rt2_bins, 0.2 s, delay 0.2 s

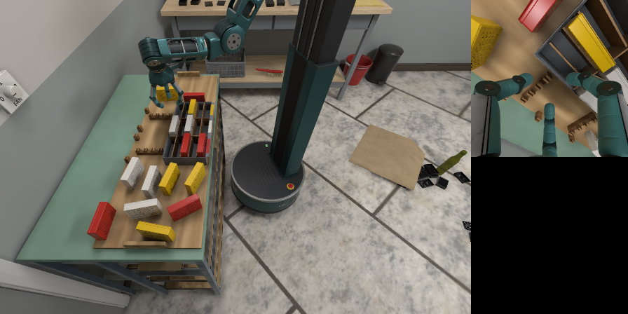R 521 -8 953, -1 1 -100, 7 100 1, 59, tips 0 -38 153, 33 19 152, -32 18 152. Base. Camera 495 778 1505, -19 -59 -78, -95 32 -1

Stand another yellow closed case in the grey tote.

0 129 94 126 127 127 118 154 128 128 128 128 128 128 128 128 128 128 128 128
